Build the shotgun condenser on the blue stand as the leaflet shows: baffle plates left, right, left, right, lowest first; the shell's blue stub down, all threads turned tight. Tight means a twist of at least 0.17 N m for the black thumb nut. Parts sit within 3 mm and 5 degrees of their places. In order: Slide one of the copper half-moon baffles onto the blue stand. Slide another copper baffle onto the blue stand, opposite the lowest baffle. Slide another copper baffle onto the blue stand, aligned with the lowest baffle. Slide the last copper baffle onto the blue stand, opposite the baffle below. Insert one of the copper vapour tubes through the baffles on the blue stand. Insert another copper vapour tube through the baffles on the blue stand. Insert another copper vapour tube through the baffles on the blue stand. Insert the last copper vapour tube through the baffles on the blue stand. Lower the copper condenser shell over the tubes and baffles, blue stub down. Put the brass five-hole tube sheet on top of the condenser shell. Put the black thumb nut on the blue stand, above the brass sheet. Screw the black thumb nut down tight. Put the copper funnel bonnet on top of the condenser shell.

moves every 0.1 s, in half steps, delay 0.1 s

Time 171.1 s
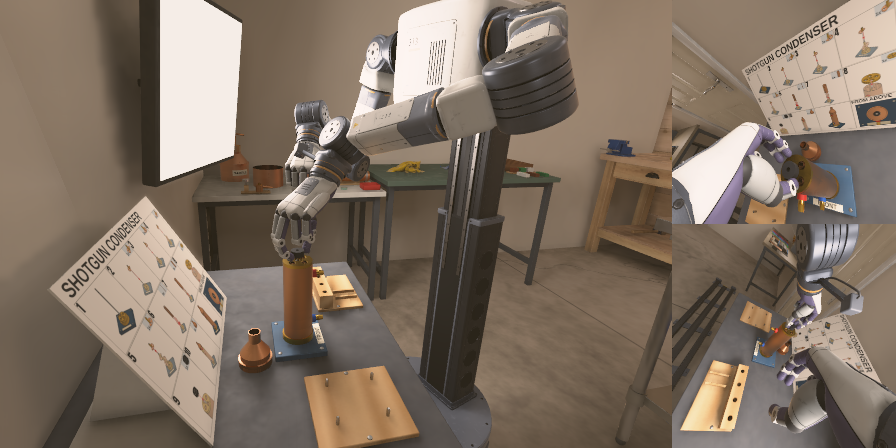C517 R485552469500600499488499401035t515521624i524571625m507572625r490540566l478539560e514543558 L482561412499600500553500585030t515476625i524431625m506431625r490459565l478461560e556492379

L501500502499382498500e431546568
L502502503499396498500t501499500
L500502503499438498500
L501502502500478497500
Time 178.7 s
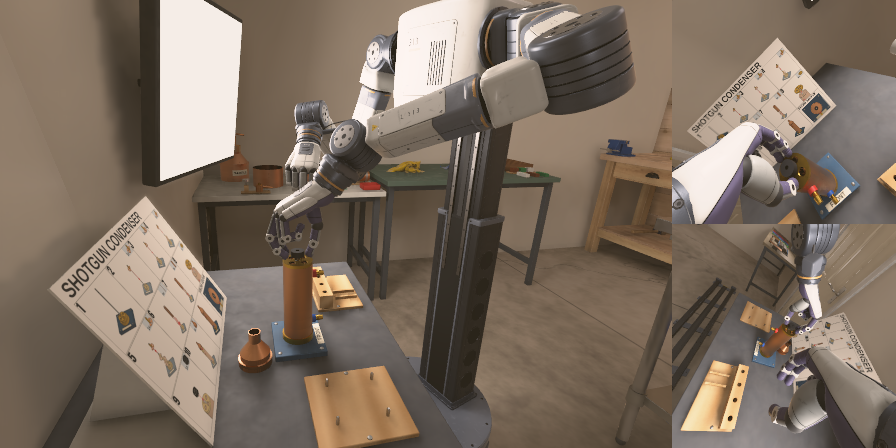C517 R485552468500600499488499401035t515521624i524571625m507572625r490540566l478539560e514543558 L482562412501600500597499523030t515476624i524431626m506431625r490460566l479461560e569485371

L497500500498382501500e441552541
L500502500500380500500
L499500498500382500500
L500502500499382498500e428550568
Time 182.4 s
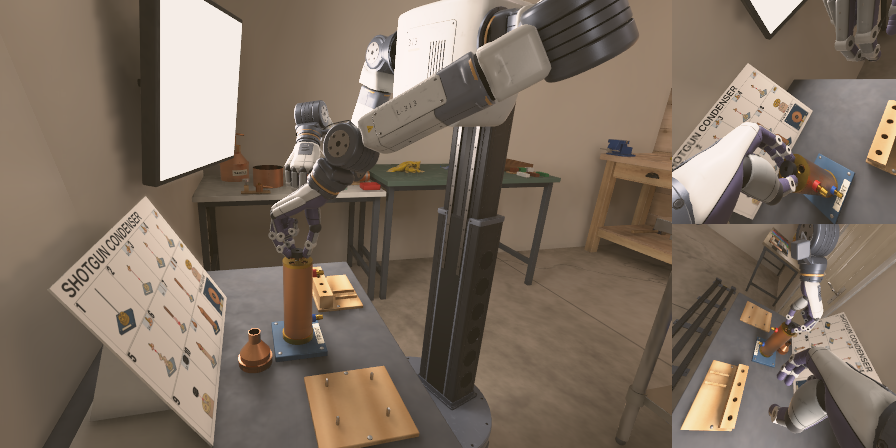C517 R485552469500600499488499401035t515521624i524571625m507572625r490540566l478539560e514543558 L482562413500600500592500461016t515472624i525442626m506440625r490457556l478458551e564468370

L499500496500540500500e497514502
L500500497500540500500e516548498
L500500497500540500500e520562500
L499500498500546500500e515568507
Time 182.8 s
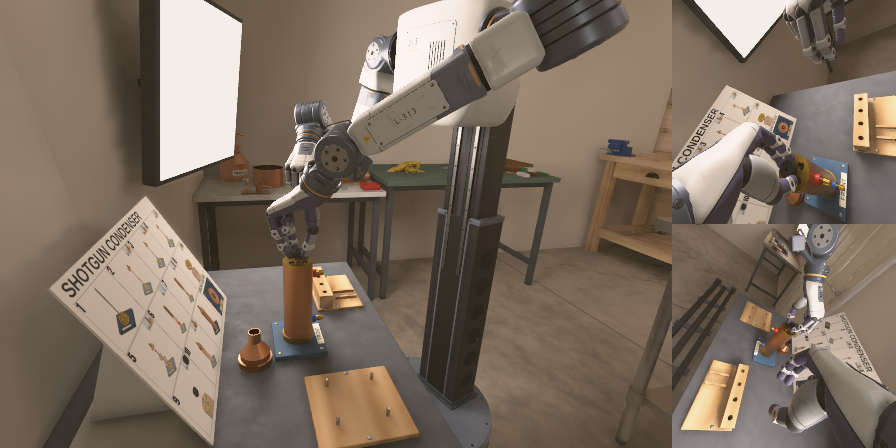C517 R485552469500600499488499401035t515521624i524571625m507572625r490540566l478539560e514543558 L482562413500600499577500436016t516472624i525442626m506440625r490457556l478458551e565474370

L500500497500568497500e499578518
L500500497500588497500
L500500497502602499500
L500500497502612499500i496513495
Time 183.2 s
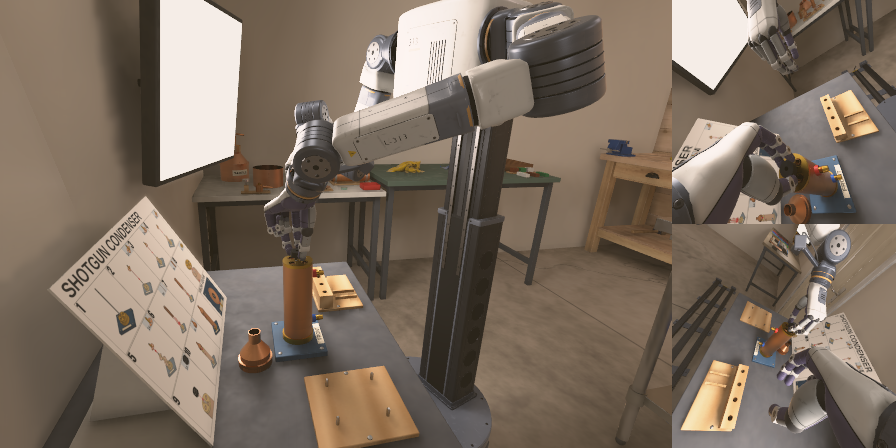C517 R485552469500600499488499401035t515521624i524571625m507572625r490540566l478539560e514543558 L482562413500600499535499406016t516472624i525441626m506440625r490457556l478458551e560486375

L500500497500616497500e402504560
L500500497499614498500
L499500498499582498500
L498498497500538497500t501485496i498512496m500508497
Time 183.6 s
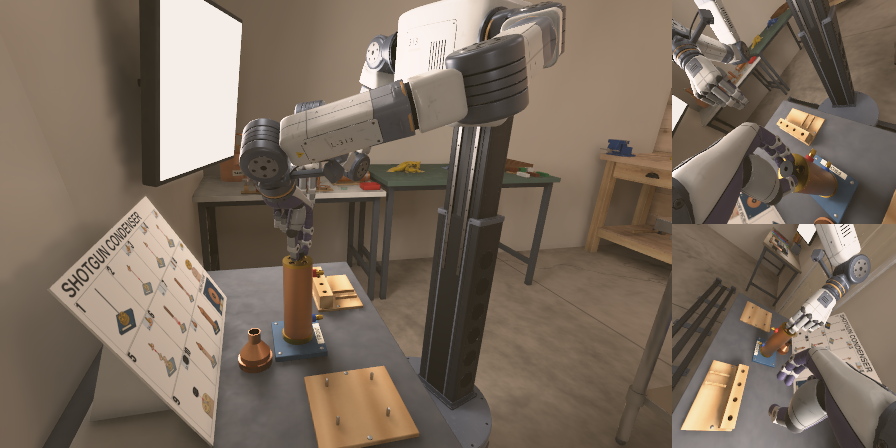C517 R485552469500600499488499401035t515521624i524571625m507572625r490540566l478539560e514543558 L483562413499600500458499409016t515472624i524441626m506440625r490457556l478458551e543487386

Lt500494499i499505499m500503499
Lt500501500i500499500m500499500
L499500498t500503500i499497500m500497500
Lt500504500i499496500m500496500
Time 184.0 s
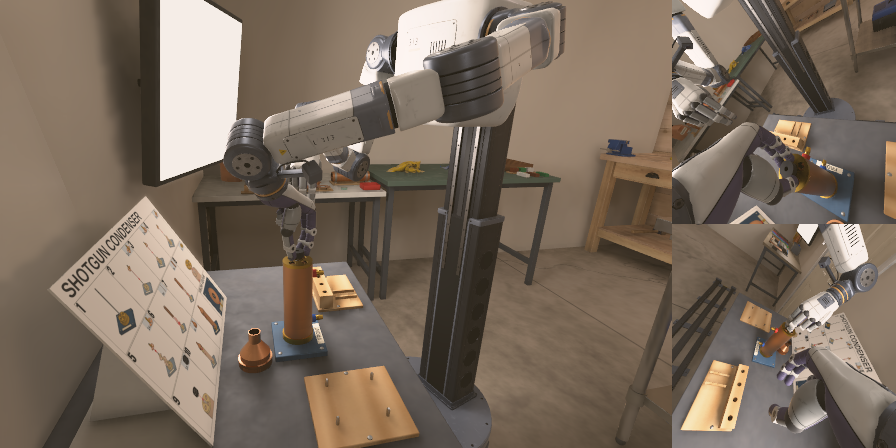C517 R485552469500600499488499401035t515521624i524571625m507572625r490540566l478539560e514543558 L482561413500600500450500413019t516473624i524439627m506438626r490457556l478458551e542487387

Lt500506500i500490499m500493500r500502503l500501503
Lt500501500i500490498m500494500r500501503
Li500495499r500502506l501502506
L500500500500496500500i500500499m501499500r500501504l501501503
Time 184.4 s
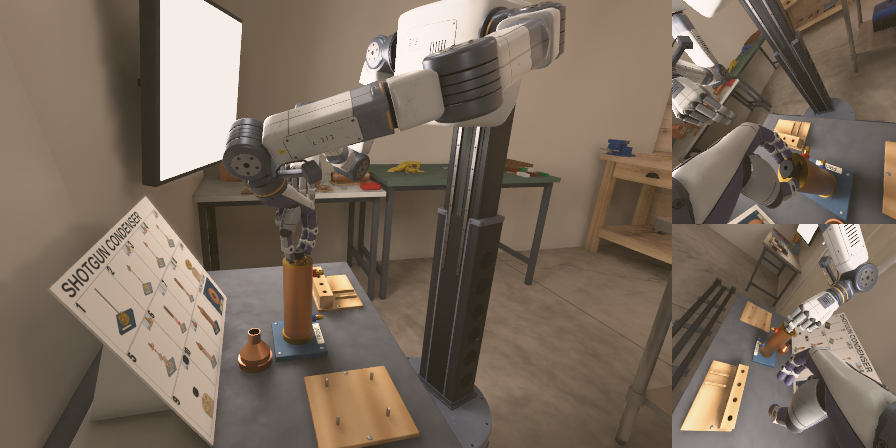C517 R485552468500600499488499401035t515521624i524571625m507572625r490540566l478539560e514543558 L482562412500600500451500413032t516477624i524429625m506431625r490458559l478459554e542487387

L498500501500462500500t499499500i500502500l500500503e528498477
L498500501498418501500r500500502l500500502
L502500499498390501500r500500502e592498437
L502500499501382502500r500500502
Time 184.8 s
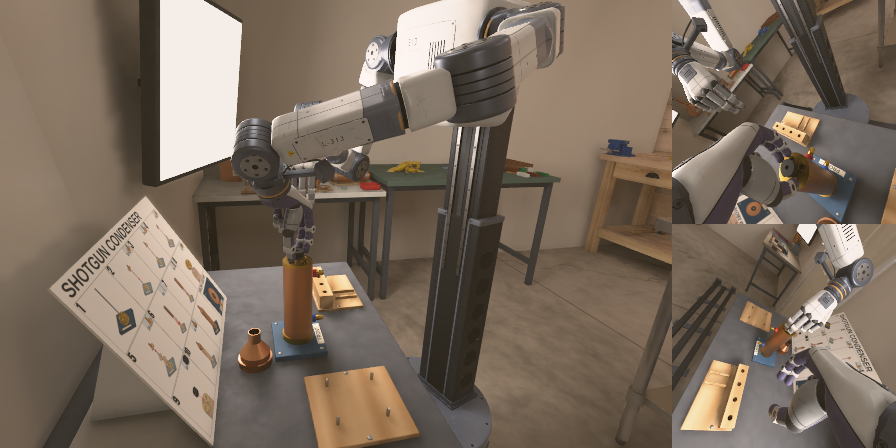C517 R484552469500600499488499401035t515521624i524571625m507572625r490540566l478539560e514543558 L482562413501600498486498401030t515476624i524431625m507431625r490459563l478460558e552487380

L502498499501386502500r500500502l501500501e589486449
L498498501501394502500e569468459
L497498502501410502500e539442469
L497500502502436503500r500501501l500501501e513436481
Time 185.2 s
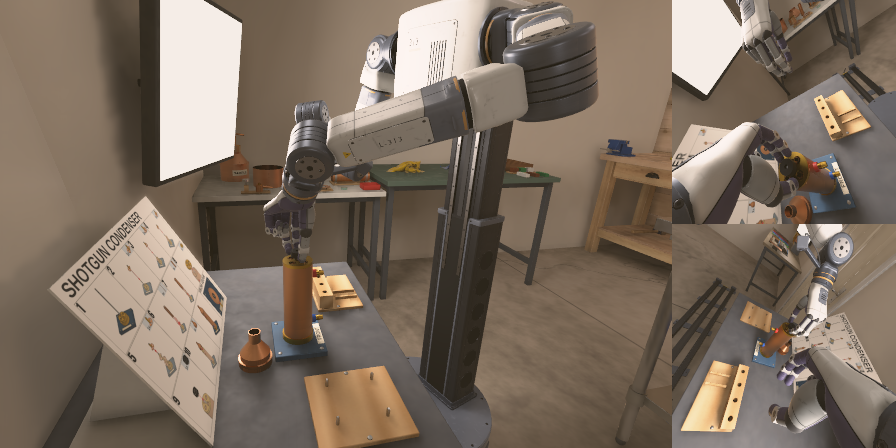C517 R485552468500600499488499401035t515521624i524571625m507572625r490540566l478539560e514543558 L482562412501600499559498419030t515476624i524431625m507431625r490459565l479460559e566480371

L500500500501456502500e491440492
L500500497500464500500
L500500500500466500500e475442503
L500500500500466500500
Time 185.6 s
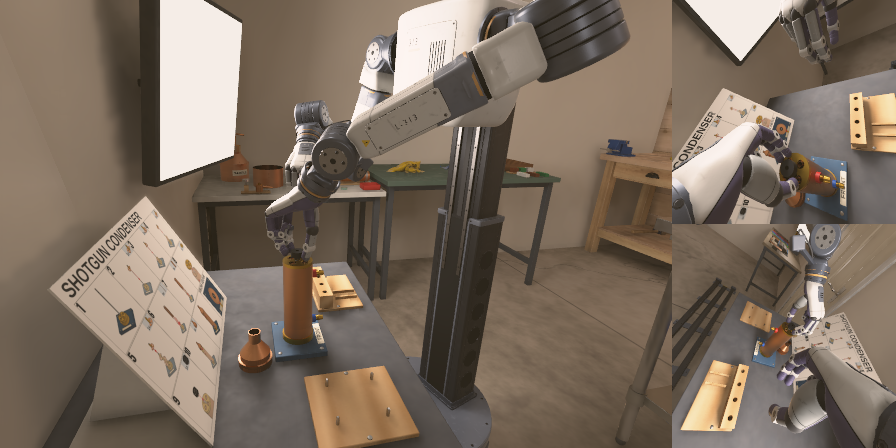C517 R485552469500600499488499401035t515521624i524571625m507572625r490540566l478539560e514543558 L482562412500600499580499440030t515476624i524431625m507431625r490460566l478461560e565472370

L498498501500466500500
L501500502500460500500
L501500502500450500500
L500500497500442500500
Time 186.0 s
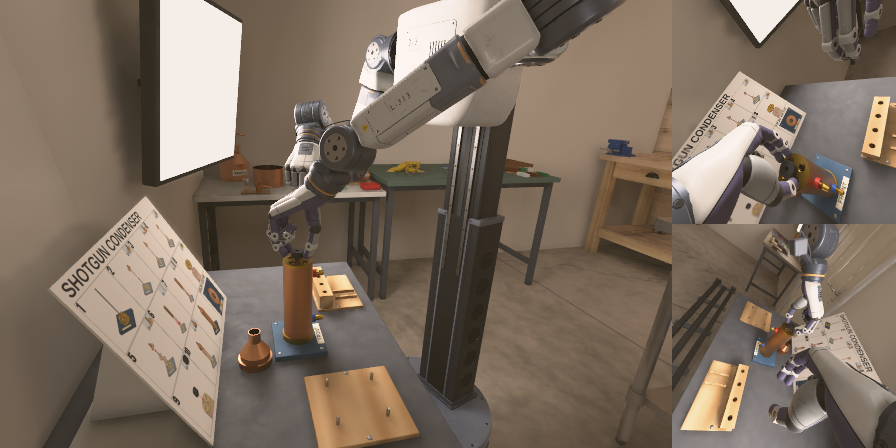C517 R484552469500600499488499401035t515521624i524571625m507572625r490540566l478539560e514543558 L482562413501600499594499466030t515476624i524431625m507431625r490460566l478461560e565470370

L498500494498440501500
L498500497498428501500e510556507
L497500500498406501500
L497498500500390503500e465562531
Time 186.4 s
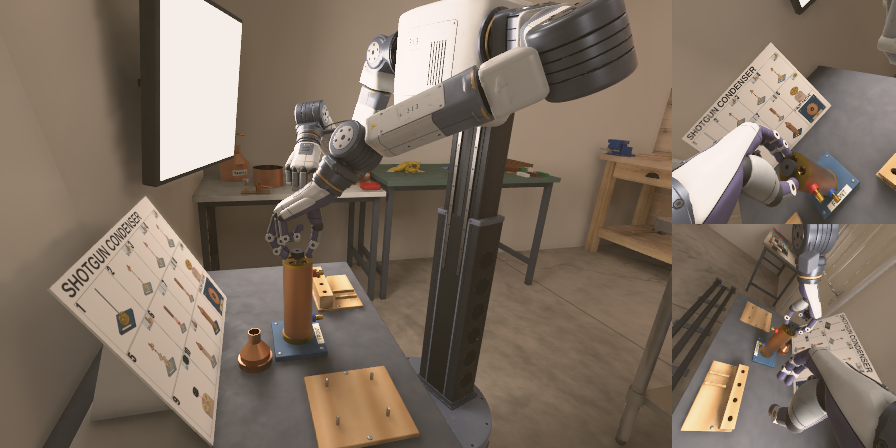C517 R485552468500600499488499401035t515521624i524571625m507572625r490540566l478539560e514543558 L482562412501600499599499514030t515476624i524431625m507431625r490460566l478461560e568483371

L499500498500384503500
L500500500500382500500e429552552
L501502502499380498500
L498502501499382498500e427546566
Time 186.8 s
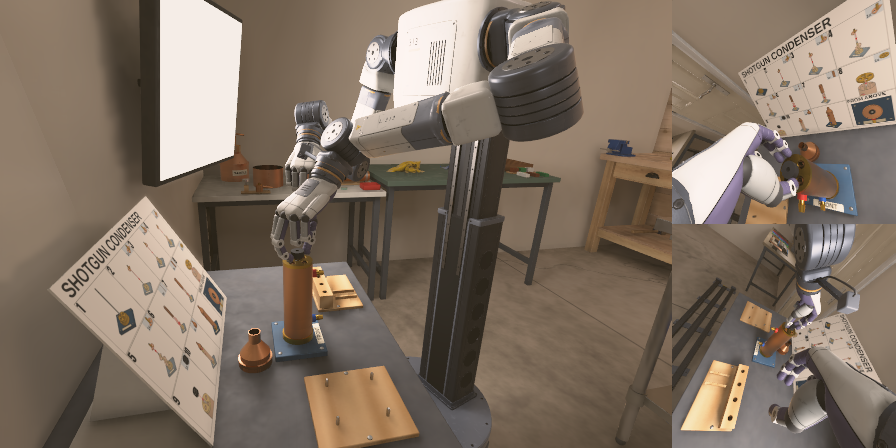C517 R485552468500600499488499401035t515521624i524571625m507572625r490540566l478539560e514543558 L482561412499600500557500582030t515476624i524431625m507431625r490460566l478461560e556495381

L501502502499382498500
L501500502499408498500t501499500
L502502503499452498500t501498500
Lt501499500
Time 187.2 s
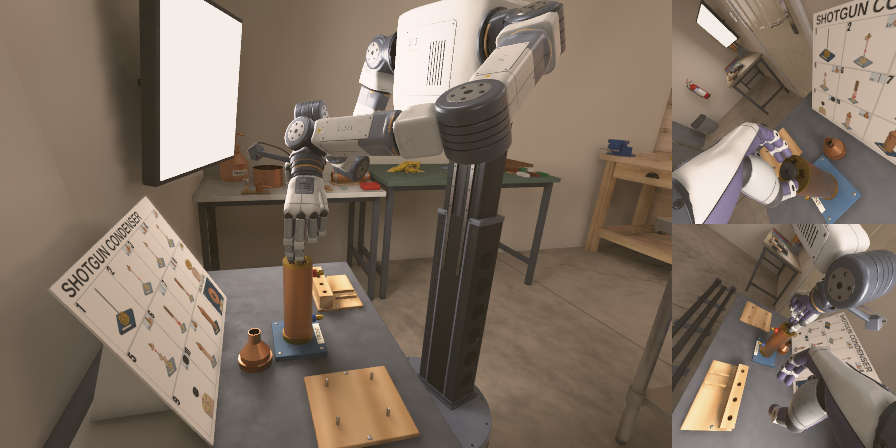C517 R485552469500600499488499401035t515521624i524571625m507572625r490540566l478539560e514543558 L482561412500600499488500599030t515476625i524431625m507431625r490460566l478461560e547502391

hold
hold
L500500500502500499500
Li500504501m500505500
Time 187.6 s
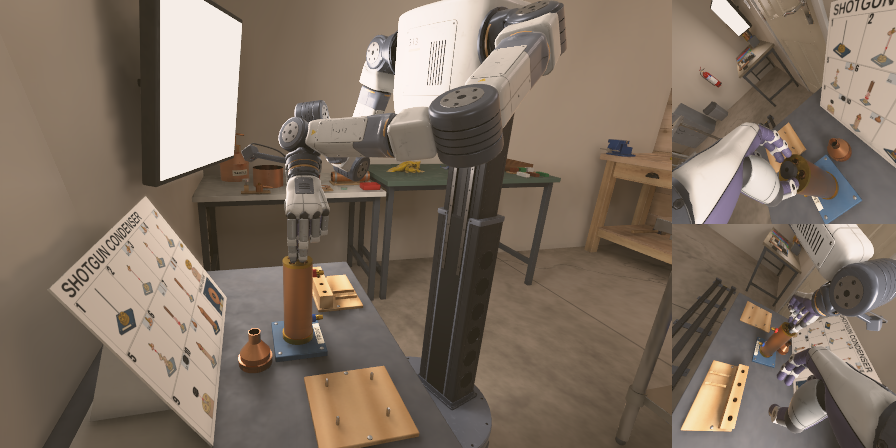C517 R485552468500600499488499401035t515521624i524571625m507572625r490540566l478539560e514543558 L482562412500600499486501599030t515476625i524431625m507431625r490460566l478461560e547502392

Li500504500
Li500505500m500506500
Li500506500m500506500
Li500505500m500506500
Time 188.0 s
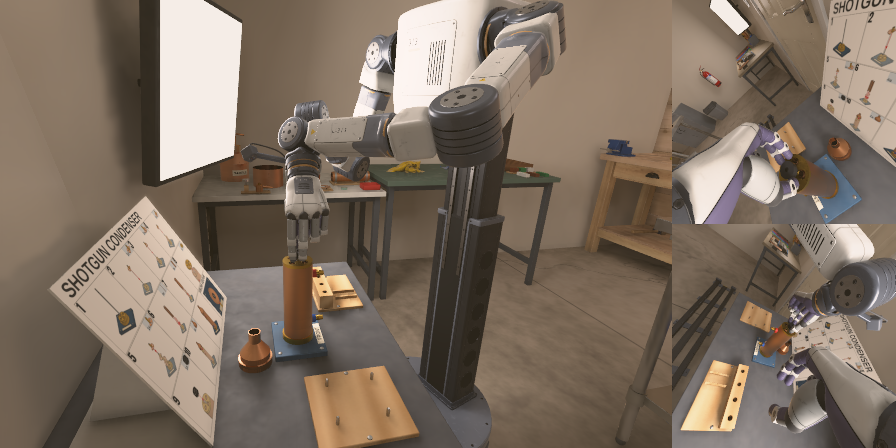C517 R485552469500600499488499401035t515521624i524571625m507572625r490540566l478539560e514543558 L482562412500600500486500599024t515476625i524436625m507437626r490460566l478461560e547502392

Li500506500m500506500
Li500506500m500501500
Lt500497500i500501500m500502499
Lt500490498i499503498m499505497r500500499l501499499
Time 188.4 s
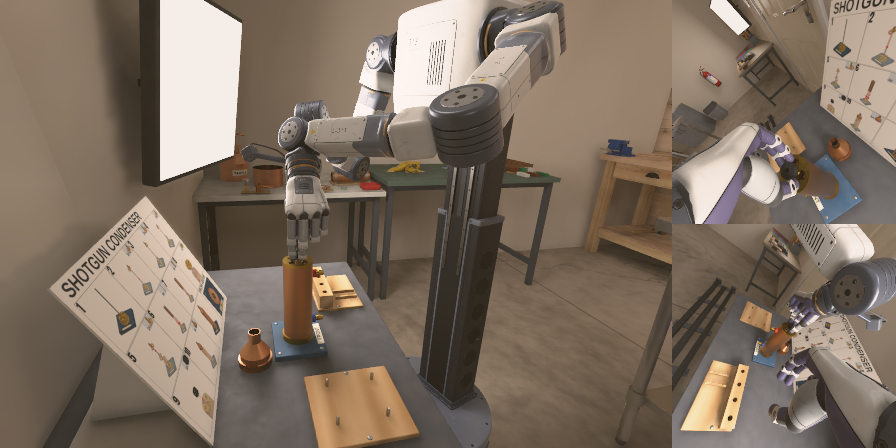C517 R485552468500600499488499401035t515521624i524571625m507572625r490540566l478539560e514543558 L482561412500600500486500599021t515476625i524441626m507440626r490460566l478461560e547502392

Lt501484496i499505497m499508496r500500497l501500497
L498500501500508500500i499506497l501500497
L498500501500546500500r500500497l501500497e517476470
L497500500500590500500i498506498r500500497l501500497
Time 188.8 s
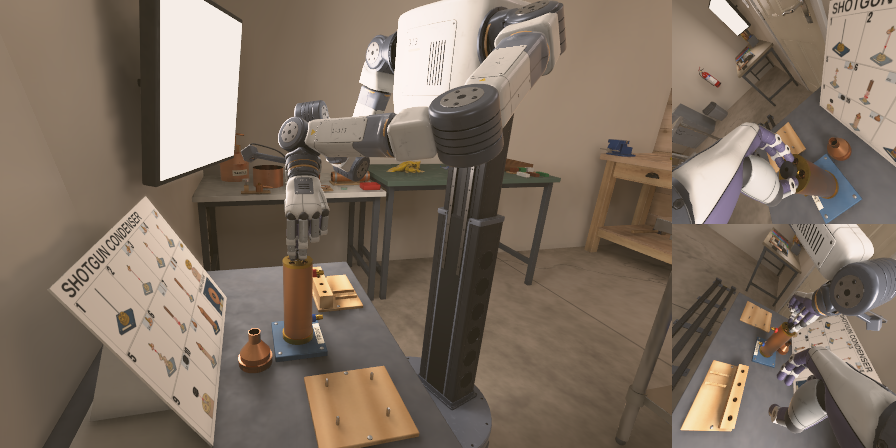C517 R485552469500600499488499401035t515521624i524571625m507572625r490540566l478539560e514543558 L482562412500600500492500600017t515473624i524441625m506441625r490460563l479461557e548500389

L499500498501612502500m500508497r500500497
L499500498503616500500i499507498r500500497l500500498e569450435
L498500501502616499500t499485496r500499497l500500498
L498500501500618500500t498483495i499508497m500508496l500499498e568444447
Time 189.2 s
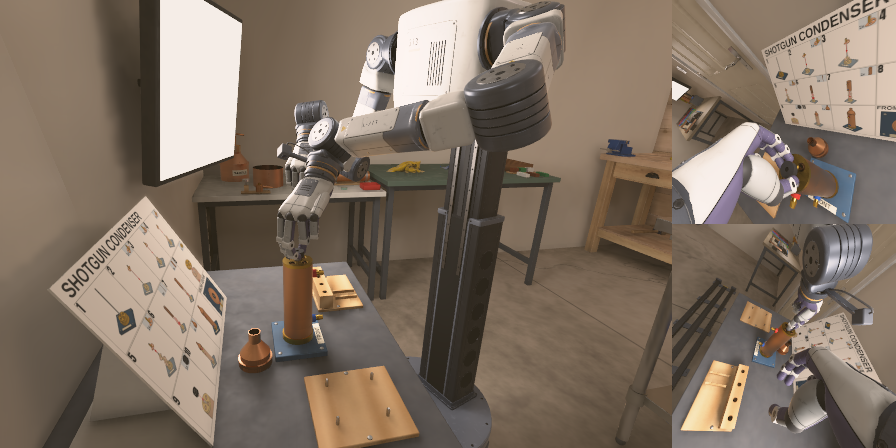C517 R485552468500600499488499401035t515521624i524571625m507572625r490540566l478539560e514543558 L482562412501600500565499576017t517473624i524441625m506442625r490460560l479461554e561491377

L501500502501618502500t498482495i498509497m500509496r500499498l500499498
L501500502503614500500e542440466
L501500502503594500500r500499499l500499499
L503500500503572500500e493442490
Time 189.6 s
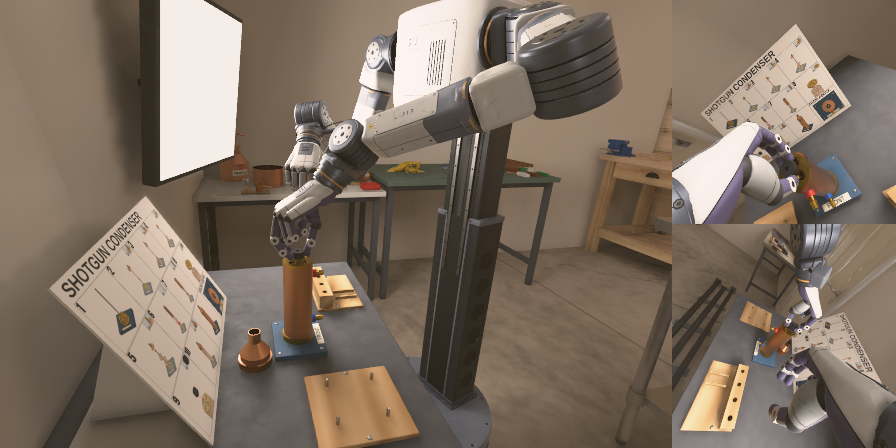C517 R485552469500600499488499401035t515521624i524571625m507572625r490540566l478539560e514543558 L482562412501600500599499513017t517473624i524441625m507441625r490459557l479460552e569482371

L503500500502560499500
L503502500502556499500r499499499l500499499
L502500499500548500500e458442511
L500500497500538500500e476472508
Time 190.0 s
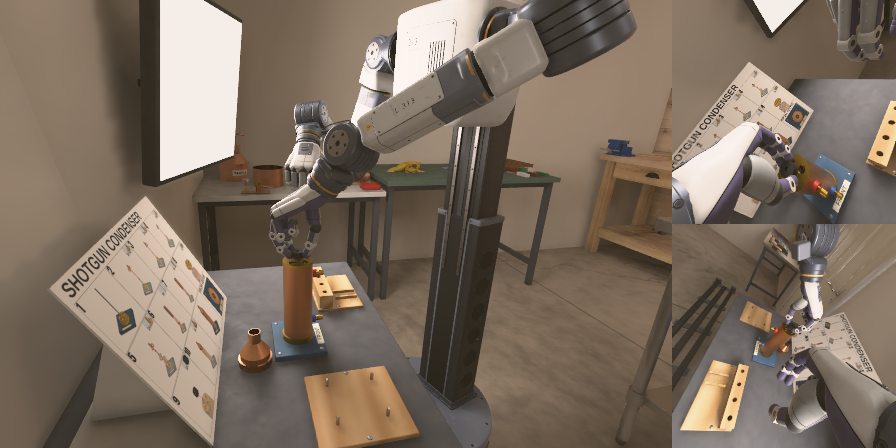C517 R484552469500600499488499401035t515521624i524571625m507572625r490540566l478539560e514543558 L482562413500600500592500462017t516472624i524441625m507441626r490458556l478459551e563466370

L500500497500534500500e498514501
L500500497502536499500
L500500497502536499500e525558497
L500500497500536500500e518560501
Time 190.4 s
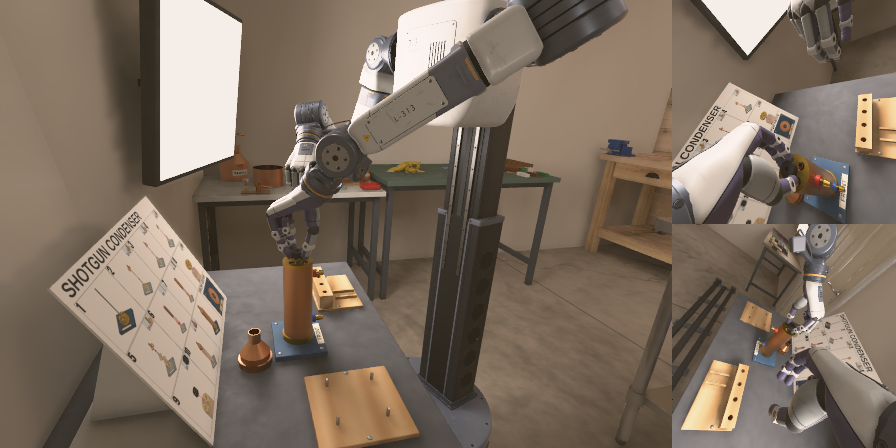C517 R485552469500600499488499401035t515521624i524571625m507572625r490540566l478539560e514543558 L482562413500600500579500439017t516472624i524441625m507441626r490458556l478458551e565472370

L502500499500548500500e512568509
L500500497499572498500e493574520
L502502496500590497500
L502502496502604499500
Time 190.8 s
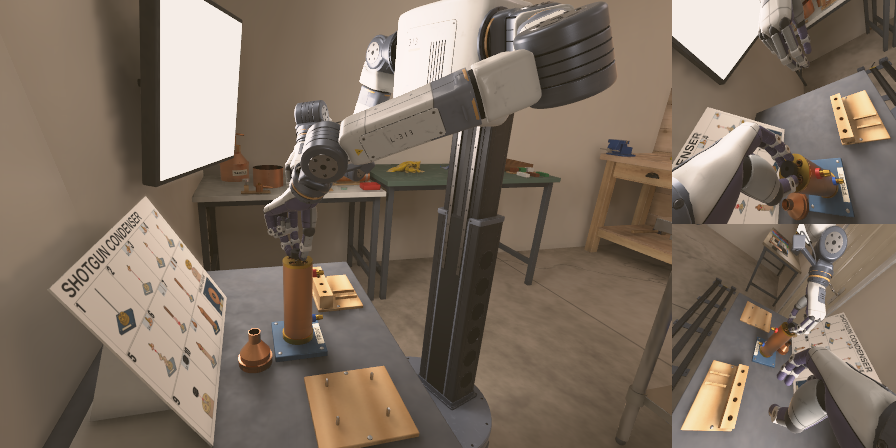C517 R485552469500600499488499401035t515521624i524571625m507572625r490540566l478539560e514543558 L482562413500600500548500412017t516472624i524440625m507441626r490458556l478458551e563486374

L502500496502614499500e409512552
L502500496500620500500
L500500497499612498500
L500500497499570498500
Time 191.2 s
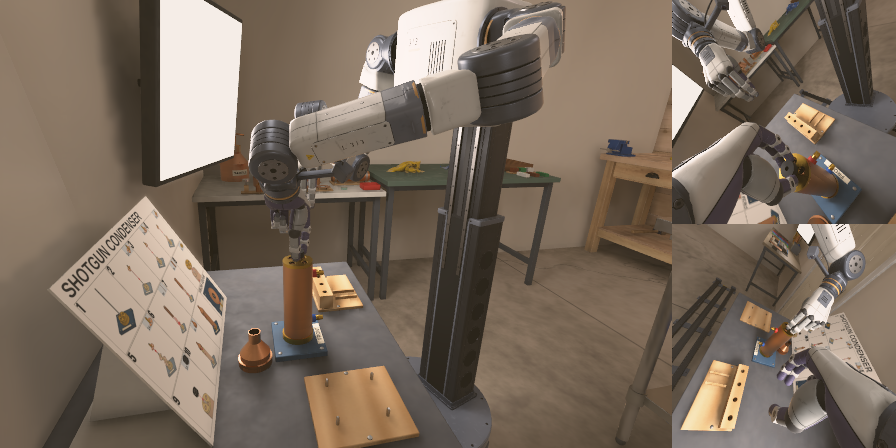C517 R485552469500600499488499401035t515521624i524571625m507572625r490540566l478539560e514543558 L482562413499600501471501404017t516472624i524440625m507440626r490458556l478458551e545488385

L500500497499528498500t499488497i499508498m499508497r500499500
Lt499496499i499503499m500503499
Lt500501500i500499500m500499500r500501500
Lt500503500i500496500m500497500r500501500
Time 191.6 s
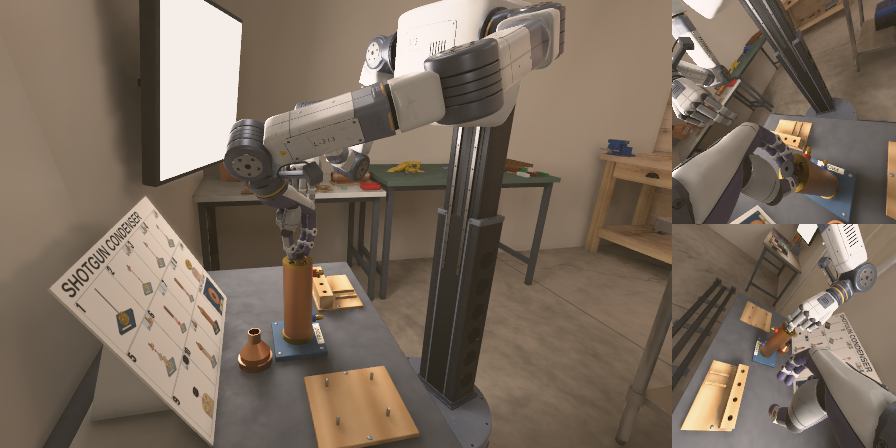C517 R485552469500600499488499401035t515521624i524571625m507572625r490540566l478539560e514543558 L482562413500600501451501413018t516473624i524440626m507440626r490457556l478458551e542488387

L500500497499500498500t500505500i500495500m500495500
Lt499505500i500492500m500490499r500501504l500501504
L500500500t499500500l500501503
Li500497500m500496499r500501507l501502505
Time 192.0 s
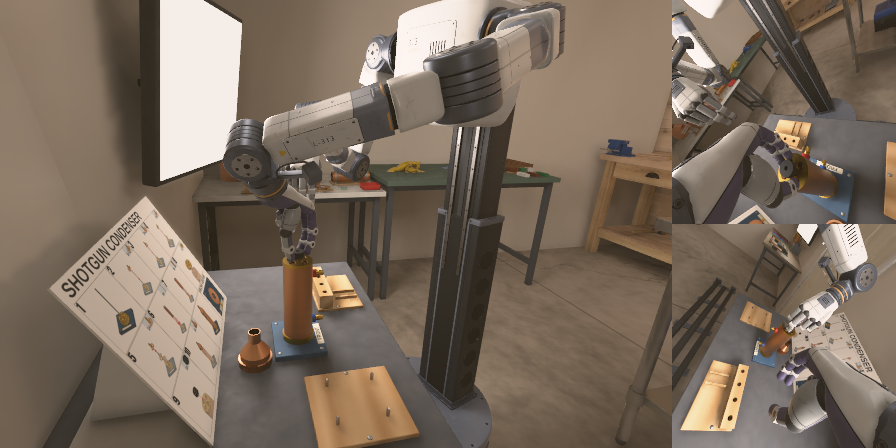C517 R485552469500600499488499401035t515521624i524571625m507572625r490540566l478539560e514543558 L482562412500600500451501413031t516478624i524433626m507432626r490459558l478459553e542488387

L498500501500492500500m500501500l500500503
L498500501500454500500r500500504l500500503e531496472
L500502500498410501500r500500502l500500502
L502500496498388501500r500500502
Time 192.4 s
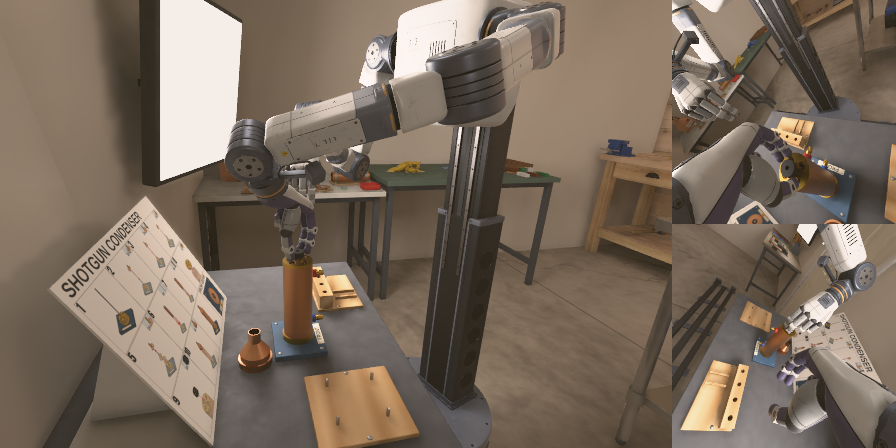C517 R484552469500600499488499401035t515521624i524571625m507572625r490540566l478539560e514543558 L482562413501600500471500404030t515476624i524431626m507431625r490460564l478460557e549487382

L502498499500384500500l501500501e594492443
L500498500503388500500l501500501
L497498502501396502500e563462461
L497500502501416502500l500501501e531442472
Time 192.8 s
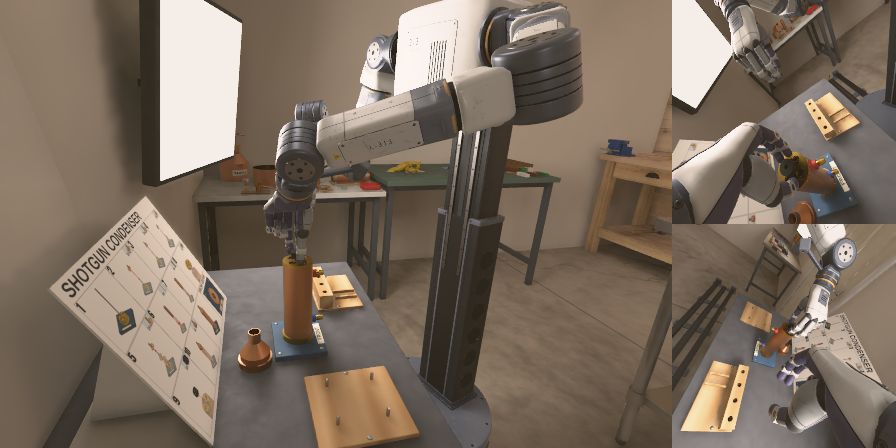C517 R485552468500600499488499401035t515521624i524571625m507572625r490540566l478539560e514543558 L482562412501600500548499412030t515476624i524431626m507431625r490460566l479460558e565484372

L498498501501442502500e505436484
L502500499500460500500e494442492
L502500499500466500500e482446499
L500500500500466500500
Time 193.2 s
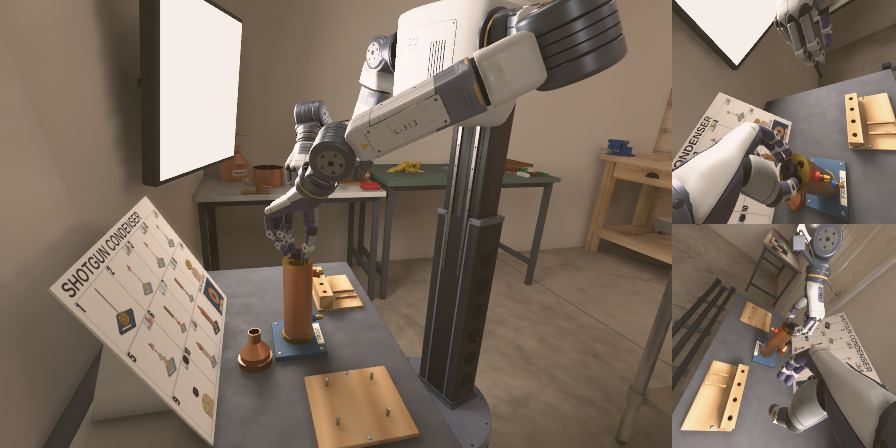C517 R485552469500600499488499401035t515521624i524571625m507572625r490540566l478539560e514543558 L482562412501600500577499436030t515476624i524431626m507431625r490460566l478461559e565474370

L500500500500466500500e475446506
L500500503500466500500
L500500503502462499500
L501502502500452500500
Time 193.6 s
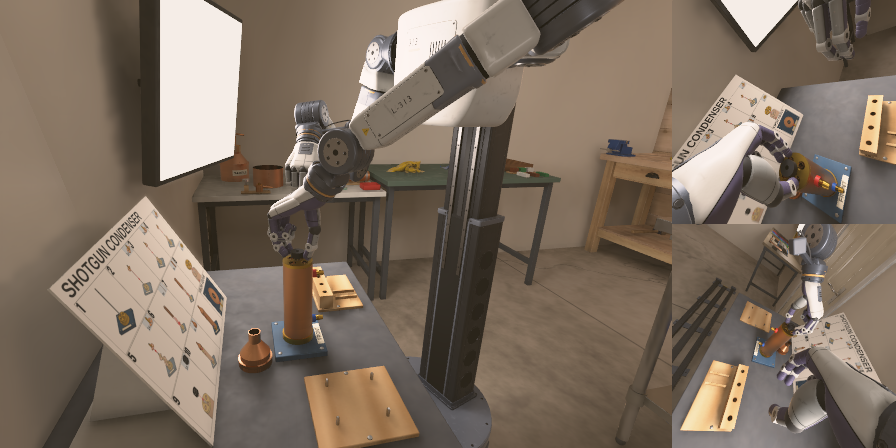C517 R485552469500600499488499401035t515521624i524571625m507572625r490540566l478539560e514543558 L482562413500600500591500459030t515476624i524431626m507431625r490460566l478461559e562466370

L499500496500444500500
L498498494498442501500
L498498497498432501500e510554507
L499500498500410500500
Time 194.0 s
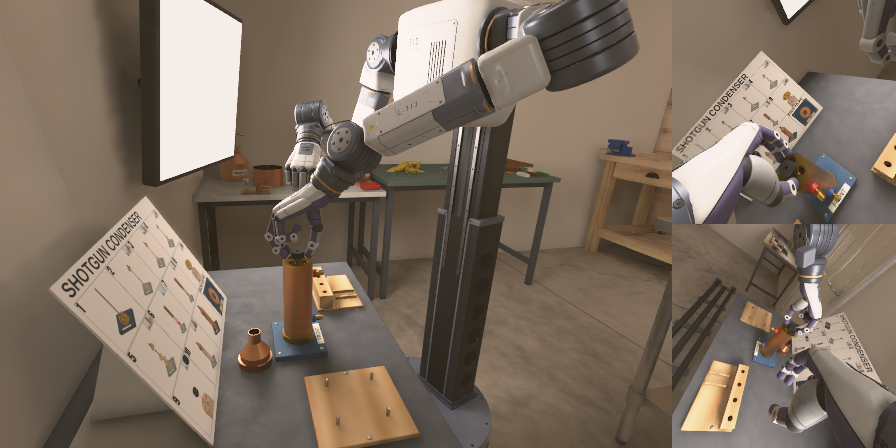C517 R485552468500600499488499401035t515521624i524571625m507572625r490540566l478539560e514543558 L482562412501600500600499497030t515476624i524431626m507431625r490460566l478461559e569479370

L497500500500390500500e467562529
L500502500498384501500e444558542
L500500500497382500500
L500500500499382498500e427550559
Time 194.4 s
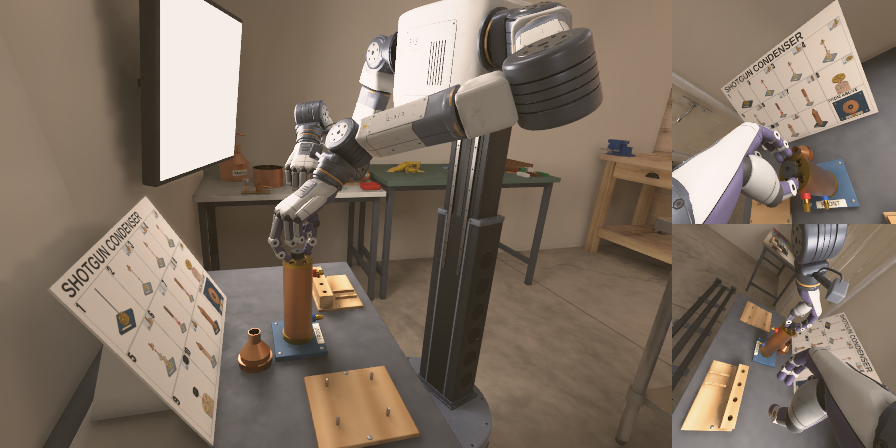C517 R485552469500600499488499401035t515521624i524571625m507572625r490540566l478539560e514543558 L482562412500600501574500567030t515476624i524431626m507431625r490460566l478461559e560491377

L501502502499382498500
L501502502499382498500t500499500e431544571
L501502502499404498500
L500500503499448498500
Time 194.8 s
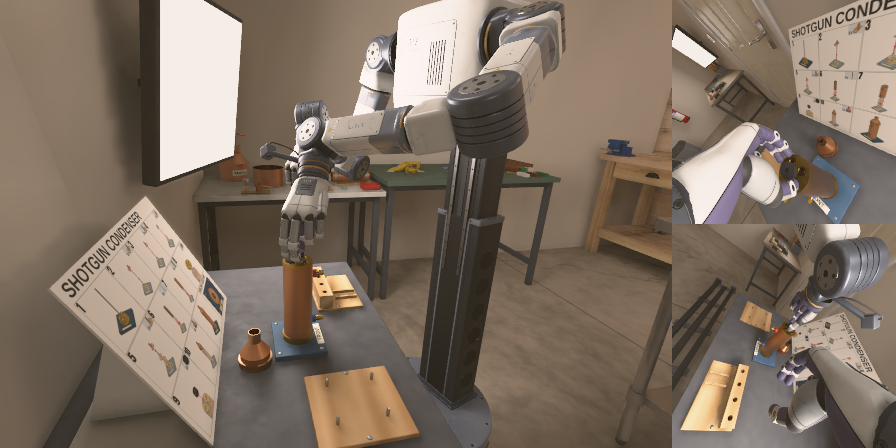C517 R485552469500600499488499401035t515521624i524571625m507572625r490540566l478539560e514543558 L482562412499600500500500600030t515476624i524431626m507431625r490460566l478461559e547500390

L501502502500484497500
hold
hold
hold
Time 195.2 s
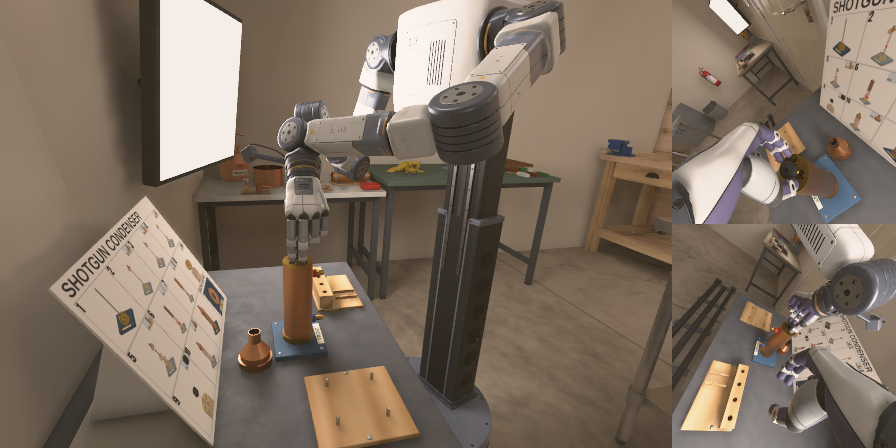C517 R485552468500600499488499401035t515521624i524571625m507572625r490540566l478539560e514543558 L482562412500600500486500599030t515476624i524431626m507431625r490460566l478461559e546501391

L500500500i499506500m500505500
hold
Li500506500m500505500
Li500506500m500505500
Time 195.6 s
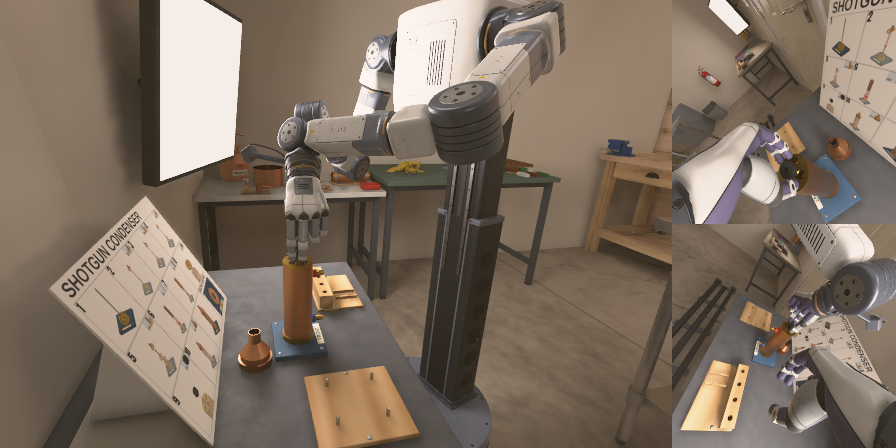C517 R485552469500600499488499401035t515521624i524571625m507572625r490540566l478539560e514543558 L482562412500600500487500599025t515476624i523436626m507435625r490460566l478461559e546501391

Li500506500m500505500
Li500507500m500505500
Li500501499m500506500
Lt500494499i499504498m500502499
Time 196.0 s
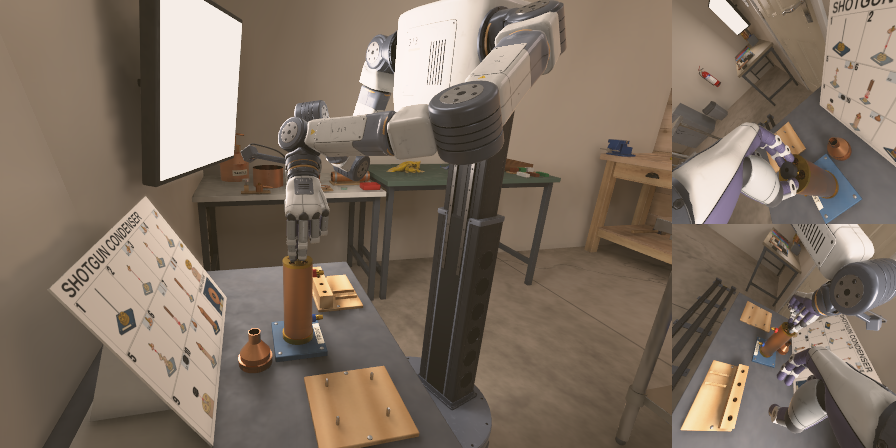C517 R485552468500600499488499401035t515521624i524571625m507572625r490540566l478539560e514543558 L482562412500600500487500599020t515476625i524441627m507440626r490460566l478461559e546501391

Lt501486497i498506497m499504497r500500498l501500498
Lt502481495i498509497m499506496r500500497
L501498502498508501500t501486497i499507498m499506497r500500497l501499497
L500498500498546501500i499508498r500500497
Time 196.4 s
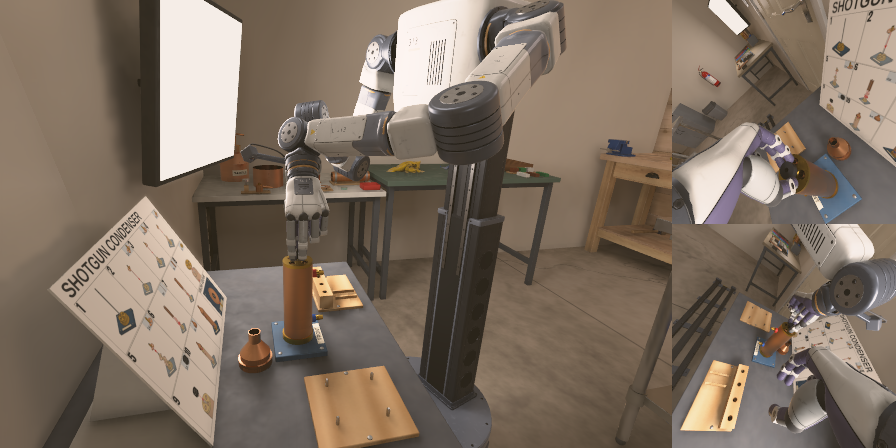C517 R485552469500600499488499401035t515521624i524571625m507572625r490540566l478539560e514543558 L482562412500600500487500599018t515473624i524441626m506441625r490460564l479461557e547501391

L499500498500588500500r500500497l501500498e540462446
L499500498500612500500r500500497l500500498
L500500500502618499500
L500500500502618499500t500485496i498508497r500499497l500500498e570448441
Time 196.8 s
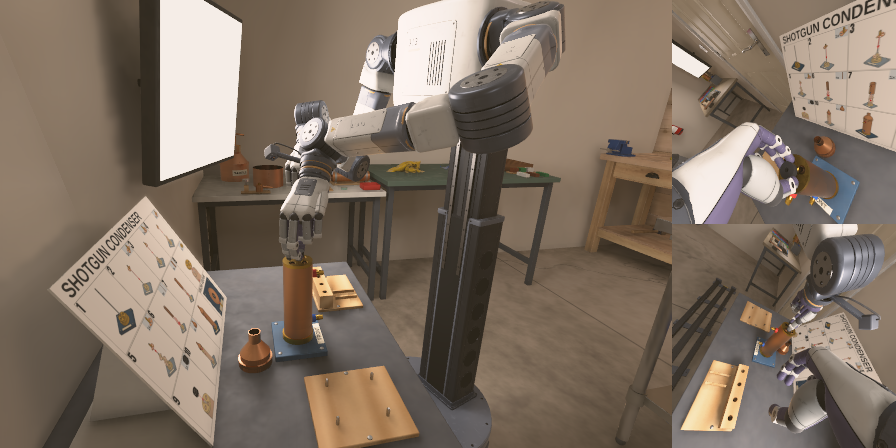C517 R485552469500600499488499401035t515521624i524571625m507572625r490540566l478539560e514543558 L482562412500600500548500588017t516474624i524442626m506441625r490460560l479460554e557493379

L501500502501616502500t500483495i498509496m500507497l500499498
L501500502501618502500t500482495i498510496r500499497l500499498e560440456
L503500500500616500500
L502500499502594499500i498511496m500508496r500499498l500499499
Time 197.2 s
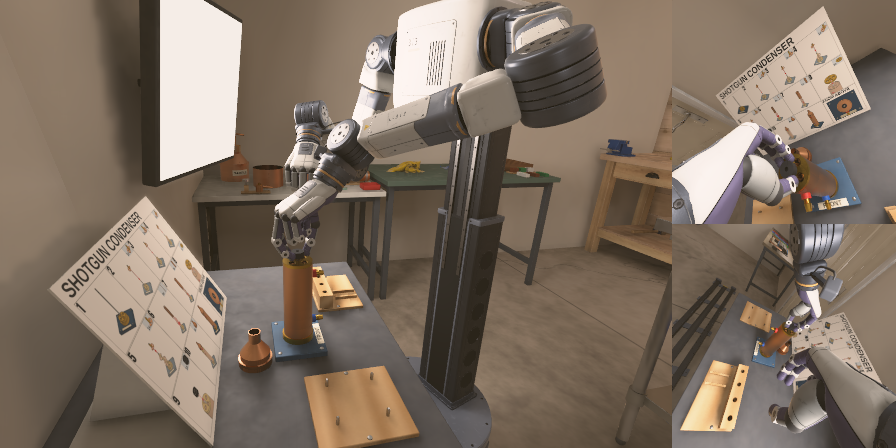C517 R485552468500600499488499401035t515521624i524571625m507572625r490540566l478539560e514543558 L482562412501600499597500523016t516472624i524441626m506441625r490459557l478459552e568481371

L502500499503572500500l500499499e493440490
L503500500503560500500
L503500500502556499500
Re501500502 L502500499502546499500e453432514
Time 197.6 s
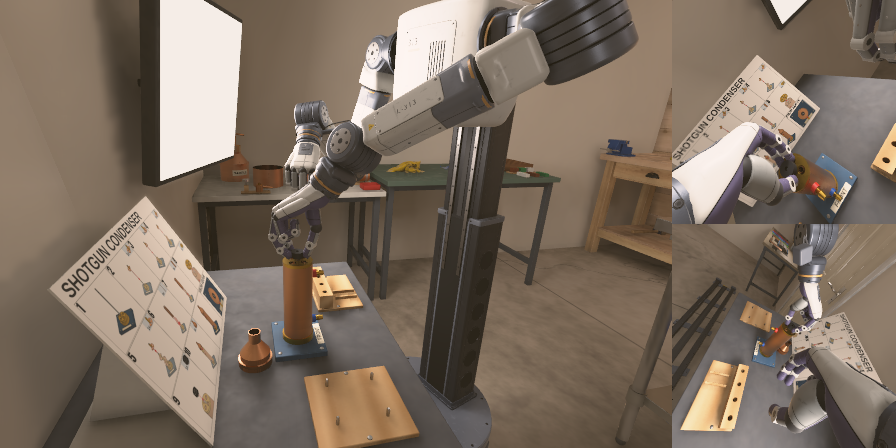C517 R485552469500600499488499401035t515521624i524571625m507572625r490540566l478539560e514543558 L482562413500600500596500471016t516472624i525441626m506440625r490458556l478458551e564468370

L500500497500538500500e467460512
L500500497500532500500
L500500497500530500500e518538494
L500500497500530500500
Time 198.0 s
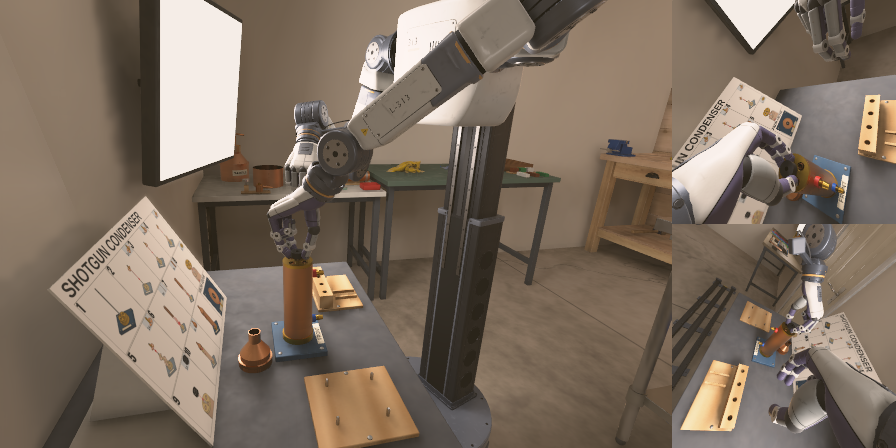C517 R485552469500600499488499401035t515521624i524571625m507572625r490540566l478539560e514543558 L482562413500600500585500447016t516472624i525441626m506440625r490458556l478458551e561466371

L500500497500532500500e528556494
L500500497500532500500e522556499
L499500498500544500500e512562506
L500500497500568500500e491572519
